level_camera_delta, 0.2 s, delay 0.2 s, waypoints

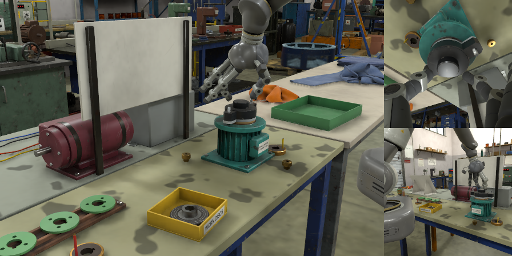R 153 282 1200, -8 94 32, -97 0 -23, 57, tips 0 -41 176, 30 116 164, 0 39 178, -30 116 164. Camera 495, 0 31 95, 100 -1 0

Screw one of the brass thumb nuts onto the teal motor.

R499495499499501500499t500500500i500508494m500500500r500508493
